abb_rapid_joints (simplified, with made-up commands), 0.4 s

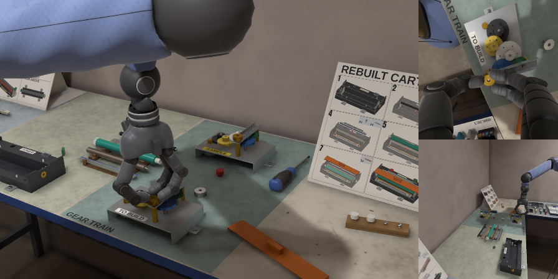R joints 109 55 -120 133 -72 -2 169, 544 -294 91, 1 0 -100, 100 -6 1, 11, tips 0 -19 159, 15 11 161, -15 18 161. Torso joints 701. Base. Camera 30 -1209 727, 53 73 -44, 80 -60 -4
MoveAbsJ [108.9,54.6,-119.8,133.5,-72.5,-2.3,169.3], v10, fine, tool0;
g_MoveTo 10.5;
Set_thumb [0.0,-19.0,158.7];
Set_index [15.2,10.6,160.8];
Set_middle [-15.2,17.5,160.6];
Set_torso [700.6];
Set_base [0.0,0.0,0.0];

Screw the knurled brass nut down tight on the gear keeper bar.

MoveAbsJ [108.8,54.8,-119.3,133.4,-72.7,-2.0,151.9], v10, fine, tool0;
g_MoveTo 23.9;
Set_thumb [0.0,-24.5,158.7];
Set_index [15.2,22.2,160.8];
Set_middle [-15.2,22.8,160.9];
Set_base [0.0,0.1,0.0];
